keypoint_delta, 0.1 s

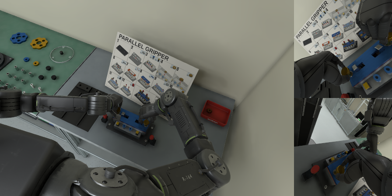R 40 777 376, 0 100 0, -100 0 1, 12, tips 13 22 104, 13 56 106, 6 36 59, -8 33 53, -17 33 48. L -91 777 436, 0 100 0, -42 0 -91, 11, tips 12 -23 104, 13 -57 105, 5 -37 58, -9 -34 52, -18 -34 47. Base. Camera 876, 5 84 54, 100 -6 0

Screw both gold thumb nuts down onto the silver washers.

R499501500488500493514500506t501508498i501494499m500500499r500500498l500500498 L501501500499500514500500486t501495499i500506498m500500497r500500499l500500499
